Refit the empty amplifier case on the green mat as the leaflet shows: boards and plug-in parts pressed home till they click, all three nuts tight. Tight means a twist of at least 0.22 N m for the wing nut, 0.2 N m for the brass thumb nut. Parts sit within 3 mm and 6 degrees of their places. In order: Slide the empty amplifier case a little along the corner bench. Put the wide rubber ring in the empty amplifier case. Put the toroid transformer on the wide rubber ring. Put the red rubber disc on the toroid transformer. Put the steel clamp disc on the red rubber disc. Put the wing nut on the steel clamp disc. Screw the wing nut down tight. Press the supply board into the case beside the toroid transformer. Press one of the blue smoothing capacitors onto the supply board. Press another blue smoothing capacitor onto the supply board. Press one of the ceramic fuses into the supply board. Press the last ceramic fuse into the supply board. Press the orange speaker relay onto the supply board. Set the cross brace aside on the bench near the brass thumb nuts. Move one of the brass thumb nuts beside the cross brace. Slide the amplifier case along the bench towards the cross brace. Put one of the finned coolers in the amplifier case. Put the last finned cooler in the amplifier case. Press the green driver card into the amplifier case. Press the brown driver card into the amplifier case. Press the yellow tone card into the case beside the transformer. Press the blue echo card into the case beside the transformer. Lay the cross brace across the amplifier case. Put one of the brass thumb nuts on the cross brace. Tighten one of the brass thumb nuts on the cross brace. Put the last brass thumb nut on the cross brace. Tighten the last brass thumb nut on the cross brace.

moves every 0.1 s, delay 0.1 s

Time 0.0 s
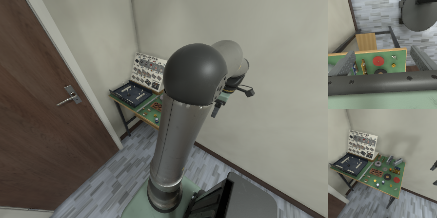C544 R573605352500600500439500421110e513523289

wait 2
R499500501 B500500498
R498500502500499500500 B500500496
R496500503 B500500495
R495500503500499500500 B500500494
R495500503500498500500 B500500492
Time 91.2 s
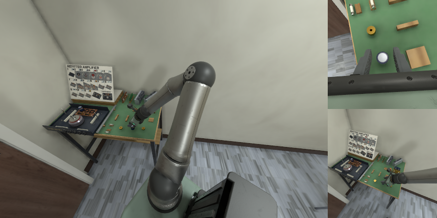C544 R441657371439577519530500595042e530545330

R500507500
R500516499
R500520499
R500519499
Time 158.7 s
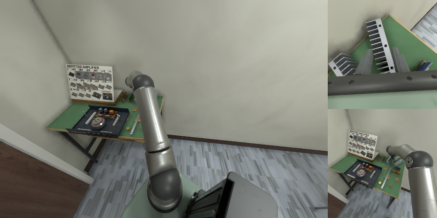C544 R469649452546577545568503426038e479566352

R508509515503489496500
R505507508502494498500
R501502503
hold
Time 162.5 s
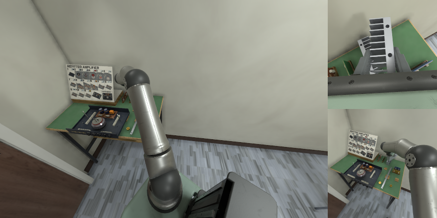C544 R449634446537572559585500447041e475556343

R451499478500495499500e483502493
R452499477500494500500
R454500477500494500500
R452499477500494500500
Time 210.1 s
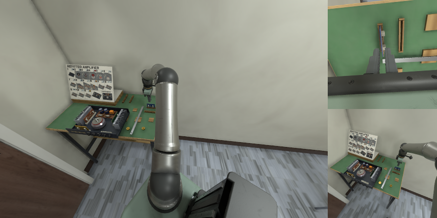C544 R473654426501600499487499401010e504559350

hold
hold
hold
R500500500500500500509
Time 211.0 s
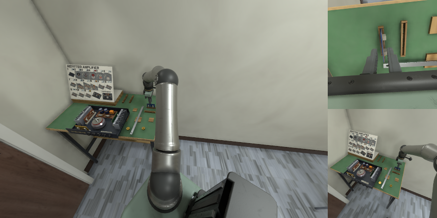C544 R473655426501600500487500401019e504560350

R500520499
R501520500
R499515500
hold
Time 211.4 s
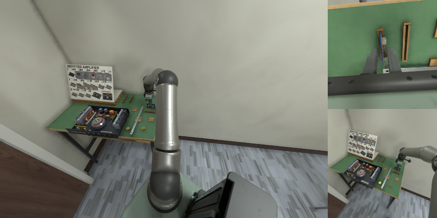C544 R473663426500600500488500401019e504562352

hold
hold
hold
R501500500501500500481
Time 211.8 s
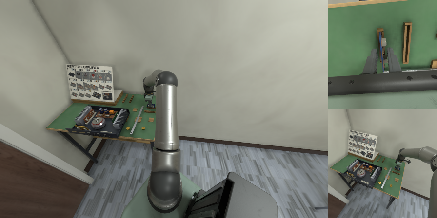C544 R473664426500600500488500401019e504563353

hold
hold
hold
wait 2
R500492499499500500500
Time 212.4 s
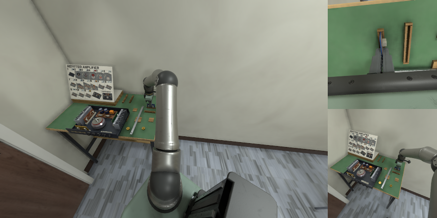C544 R473664426500600501488501401002e504563352

R500479499
R500468499
R500466500
R499466501
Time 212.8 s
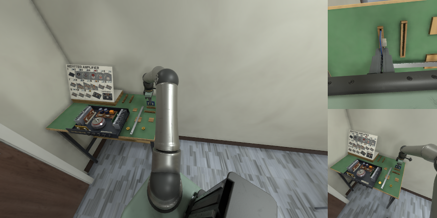C544 R473653426500600500488500401002e504558349

R499466500
R498467498e502489491
R495469495e501489491
R485476486e496486488
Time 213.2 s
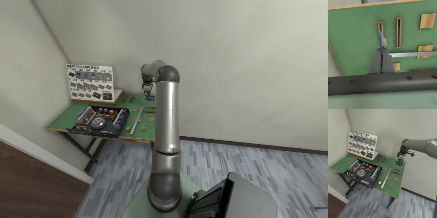C544 R472640426500600500488500401002e504554346

R471489473
R462498465
R459500462
R460500463
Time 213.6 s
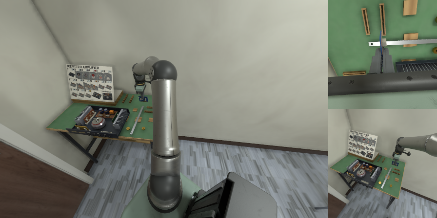C544 R459635414500600500488500401002e501547339

R460500463
R460500463500501499500
R460500462
R460500462
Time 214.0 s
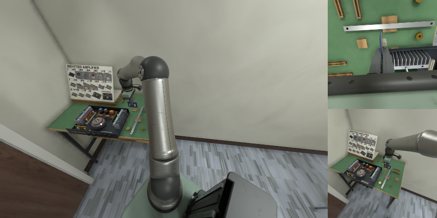C544 R441635397501600501487501401002e493541332

R461500463e486496490
R460500463
R460500463
R460499463
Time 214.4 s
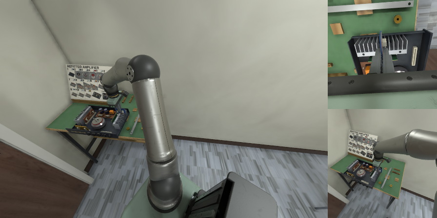C544 R421635379501600500487501401002e484538326

R461500463499500500500
R462504464
R464512467
R472521474
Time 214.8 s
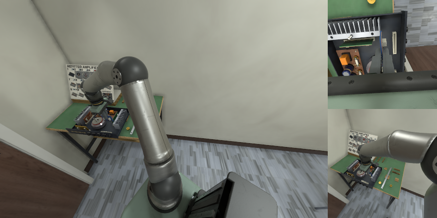C544 R406637365501600500487500401002e477539323

R482531483
R490535491
R496534496e489513512
R499525499e494510510
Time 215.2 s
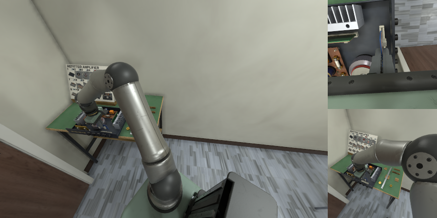C544 R399652358501600499487500401002e468545327

R500512500e497505505
hold
hold
hold
R500503501
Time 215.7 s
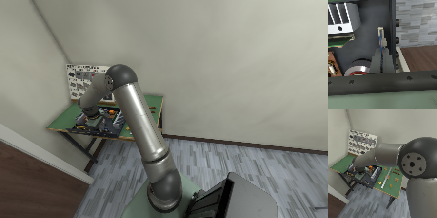C544 R399655358501600500487500401002e467546328

R500507501
R500509500
R500508500
R500508500
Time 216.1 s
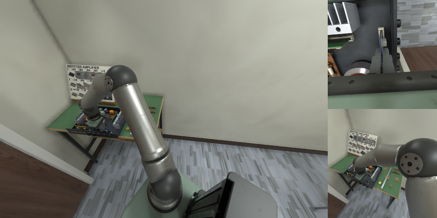C544 R399658358501600500487500401002e466547329

R500509500
R500507500
R500506500500500499500
hold
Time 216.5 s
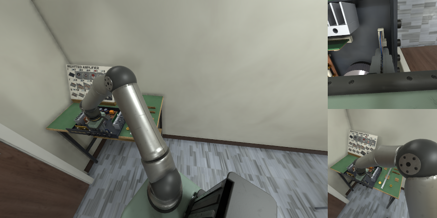C544 R398659358500600500487500401002e465548329

hold
R500504500
R500501500
hold
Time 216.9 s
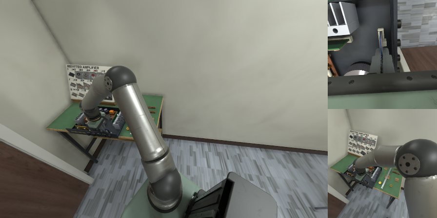C544 R399659358501600500486500401002e466548329

hold
R500501500500500500514
R500501500500500500508
hold
hold
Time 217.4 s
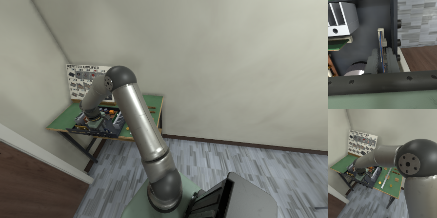C544 R399659358501600500486500401010e466548329

R500491500
R500475500
R503467501500503500500
R507470502500507500500
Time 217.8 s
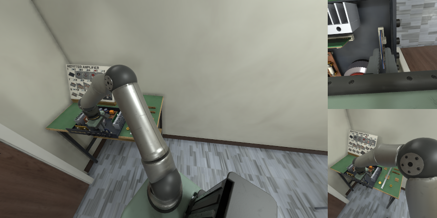C544 R399652358501600500486500401010e468544326

R512480504500512499500
R516491504500516499500
R517498504500517500500
R518500504500517500500
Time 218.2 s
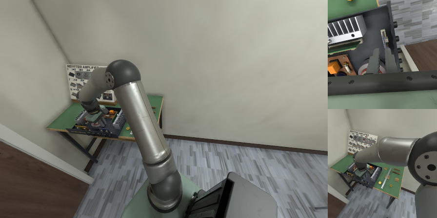C544 R404645359501600500470500405010e471540323

R518500505500518500500
R518500505500518500500
R518500505500518500500
R518500504500517500500
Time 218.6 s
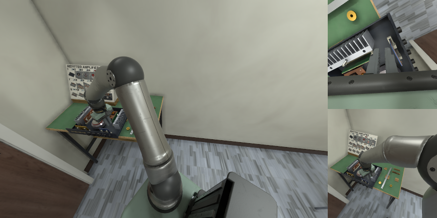C544 R412645361501600500442500418010e475537319

R518500505500517500500
R518500505500518500500
R518500505500518500500
R518500504500517500500
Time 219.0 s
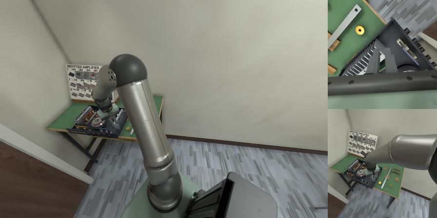C544 R419645363501600500425500434010e478535317

R518500505500517500500e508496497
R518500504500518500500e508496498
R518501504500518500500
R518501504500517500500
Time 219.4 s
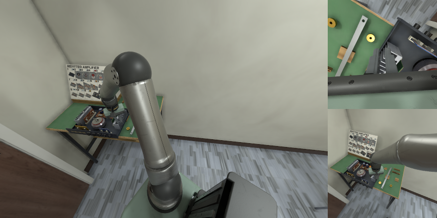C544 R427645365500600499410500457010e481533315

R518501505500518500500
R518502505500518500500
R518506505500517500500
R518509505500517500500
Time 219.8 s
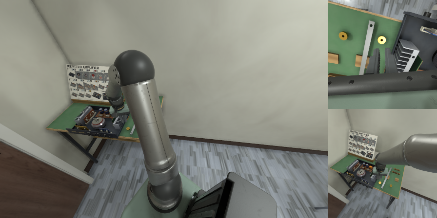C544 R436646367500600499401500483010e483532314

R517514504500517500500
R517523504500516499500
R513529504500513499500
R507531502500507500500
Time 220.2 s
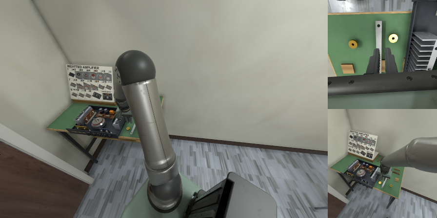C544 R443653369500600499400500509010e483533316

R502524500
R500511500
R500502500501500500500
hold
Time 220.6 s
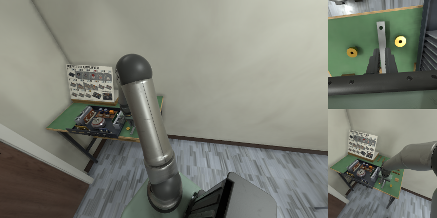C544 R445663370500600500401500515010e480536321

hold
R500499500500500500514
hold
R500500500
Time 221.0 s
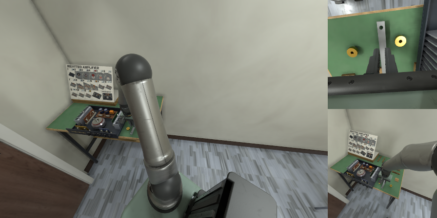C544 R445662369500600500401500515024e480536321

hold
R501501507
R503502520
R504504529
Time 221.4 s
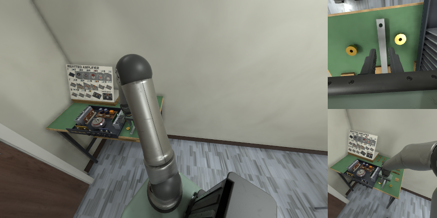C544 R445663372500600500401500515024e480536321

R505504533
R505504534
R505505534
R503510527
